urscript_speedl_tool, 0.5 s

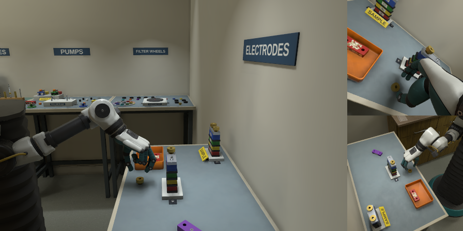R -116 371 730, 1 100 0, 100 -1 -2, 38, tips 15 20 124, 24 74 125, 6 73 125, -10 40 66, -21 39 60. Base. Camera 432, 0 26 97, 100 0 0

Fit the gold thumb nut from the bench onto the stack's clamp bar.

speedl(in_tool([0.002, 0.000, 0.046, 0.02, 0.01, 0.00]), a=5)
rq_move(154)
set_thumb([0.000, 0.000, 0.000])
set_index([0.000, 0.000, 0.000])
set_middle([0.000, 0.000, 0.000])
set_ring([0.000, 0.000, 0.000])
set_little([0.000, 0.000, 0.000])
set_base([0.000, 0.000, 0.000])
